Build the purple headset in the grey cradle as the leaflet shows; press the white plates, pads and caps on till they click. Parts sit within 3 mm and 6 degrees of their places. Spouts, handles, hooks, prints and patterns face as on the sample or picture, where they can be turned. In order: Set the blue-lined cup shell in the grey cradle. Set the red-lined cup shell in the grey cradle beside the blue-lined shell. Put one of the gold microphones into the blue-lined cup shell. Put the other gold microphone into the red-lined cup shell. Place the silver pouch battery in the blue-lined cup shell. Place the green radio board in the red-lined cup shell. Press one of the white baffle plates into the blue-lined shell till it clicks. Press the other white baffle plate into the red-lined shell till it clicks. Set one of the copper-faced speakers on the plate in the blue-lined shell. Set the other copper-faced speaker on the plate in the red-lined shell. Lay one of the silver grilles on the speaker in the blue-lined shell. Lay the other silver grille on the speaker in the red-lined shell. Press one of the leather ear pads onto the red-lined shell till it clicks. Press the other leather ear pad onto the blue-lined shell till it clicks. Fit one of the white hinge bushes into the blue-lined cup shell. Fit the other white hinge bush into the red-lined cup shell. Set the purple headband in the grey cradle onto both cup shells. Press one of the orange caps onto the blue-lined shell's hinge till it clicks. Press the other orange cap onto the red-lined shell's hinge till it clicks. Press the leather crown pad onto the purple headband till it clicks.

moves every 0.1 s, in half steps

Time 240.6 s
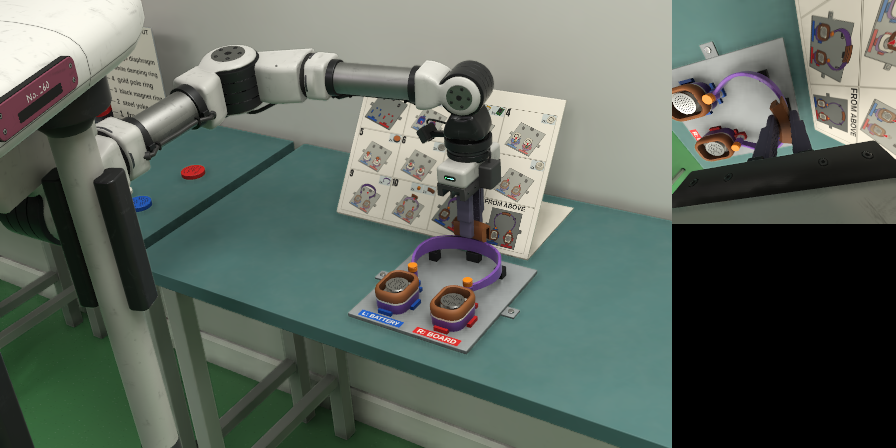C530 R532692562500600499560501580017e446632592

hold
hold
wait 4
R500502500500498500500
R498504501500496500500
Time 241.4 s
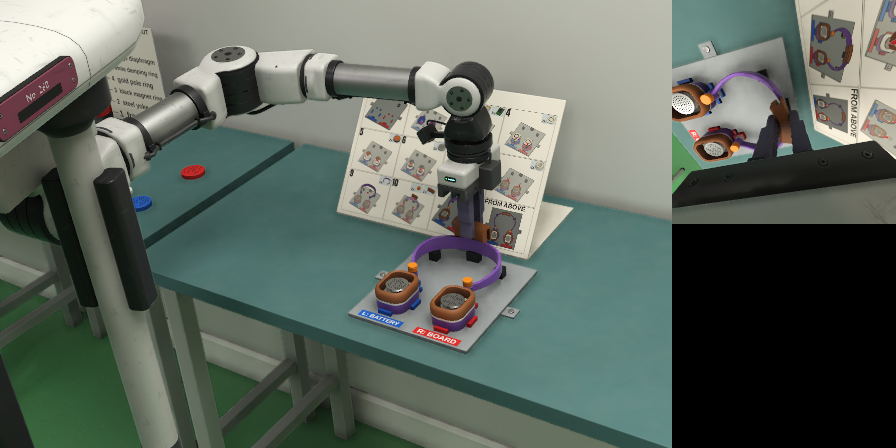C530 R532692562500600499559501580017e446632592

R498508501
R498510501500498500500
R500512500
R500512500
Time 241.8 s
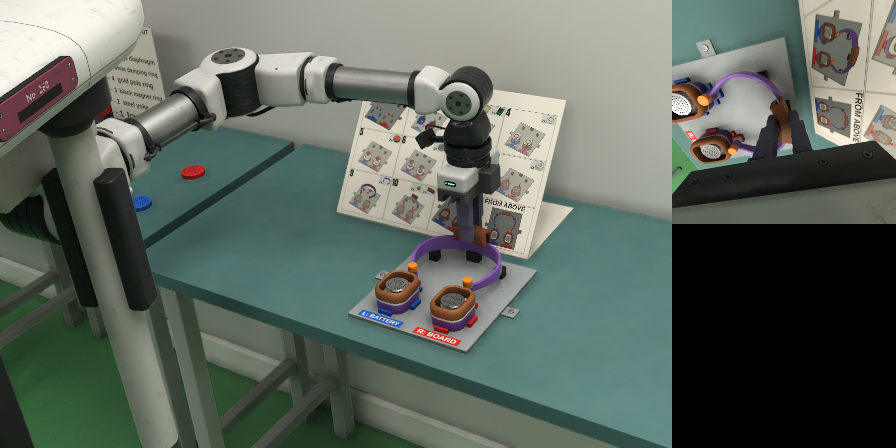C530 R532694562500600499558501582017e446633592

R500512500
R500510500
R500510500
R500512500
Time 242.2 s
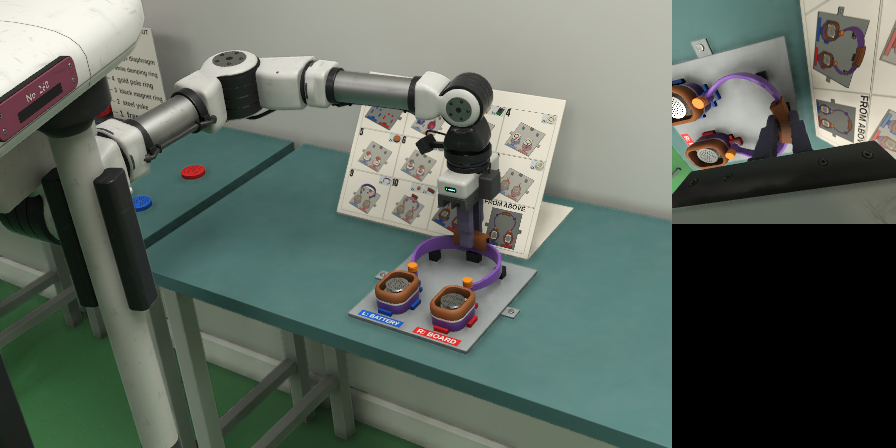C530 R532697562500600499558501582017e446635592

R500512500
R500512500
R500508500
hold
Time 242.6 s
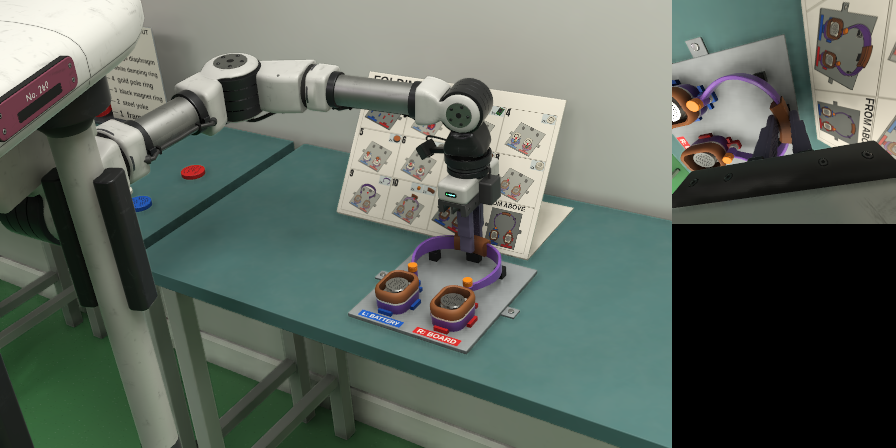C530 R532699562501600499558500582017e446635592

hold
R500510500500500500490
R500516500
R500524500
R500530500
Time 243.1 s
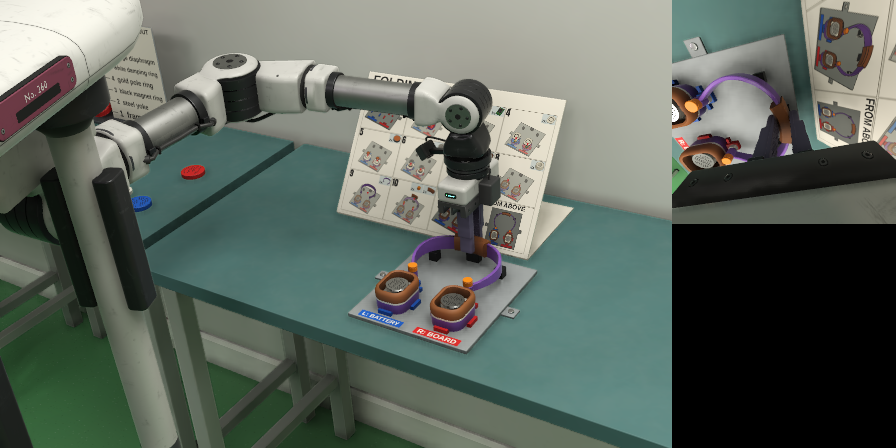C530 R532699562501600500558500582017e446636592

R500532500
hold
hold
R500516500
R500504500
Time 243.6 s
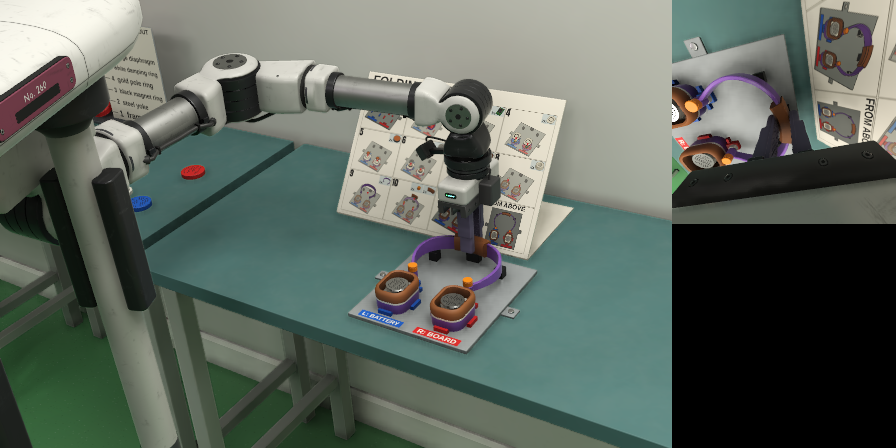C530 R532699562501600500558500582017e446636592

R500500500
R500500500501500502510
R500500500501500502505
hold
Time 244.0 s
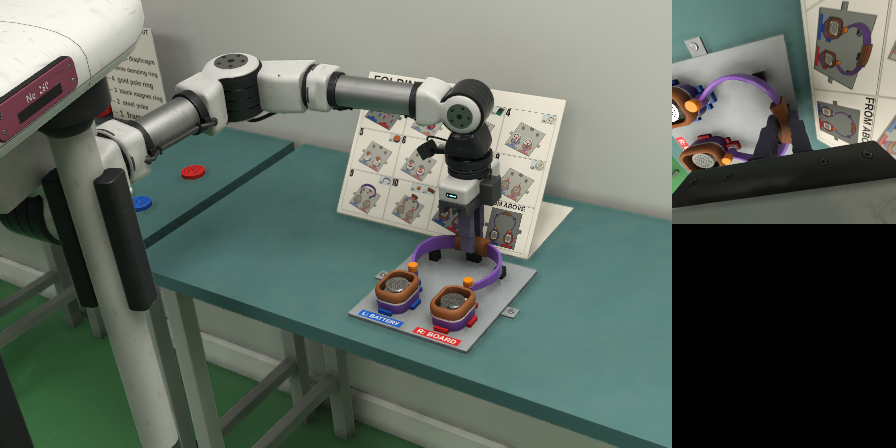C530 R532699562500600500558500582022e446635592

hold
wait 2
R500486500
R500468500
R500442500
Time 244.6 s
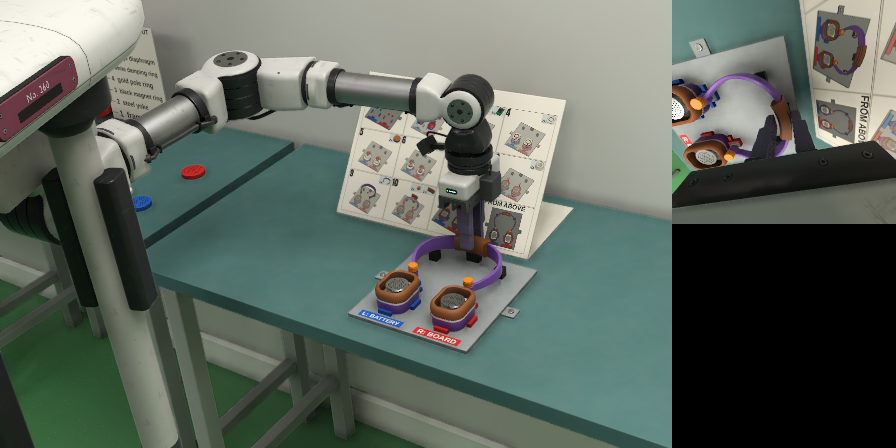C530 R532696562500600500558500582022e446634592

R500426500500500500528
R500416500
R500420500
R500436500
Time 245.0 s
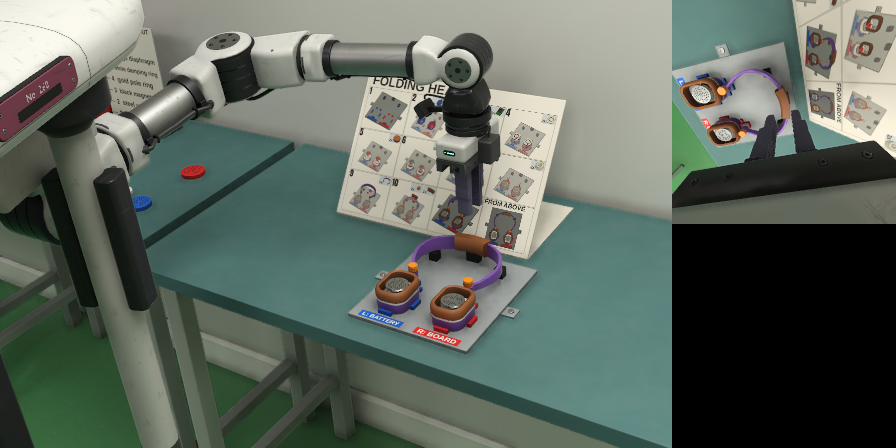C530 R532680562500600500558500582026e446626591

R500456500
R500478500
hold
hold
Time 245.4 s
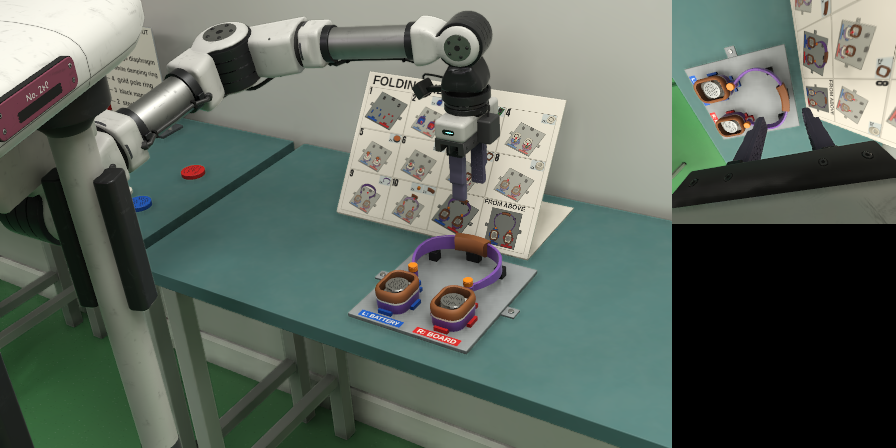C530 R532674562500600500558500582050e446623590

hold
R500500500
hold
hold
